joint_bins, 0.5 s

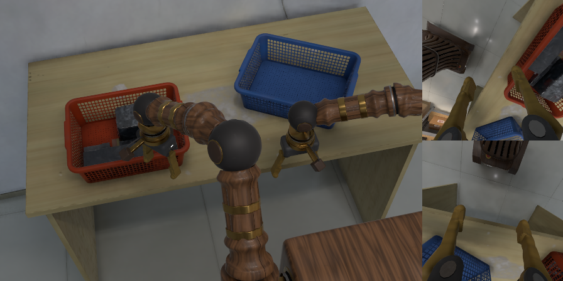R joints 115 8 70 92 114 74 -103, 430 18 86, 0 0 -100, 0 100 0, 100. L joints 148 -5 -28 94 22 -60 -81, 466 360 162, -1 0 -100, 74 67 -1, 72. Torso joints 225. Camera -302 338 1239, 60 -8 -80, -19 -98 -4

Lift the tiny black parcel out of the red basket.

128 128 128 128 128 128 128 255 95 143 149 65 108 110 89 184 129
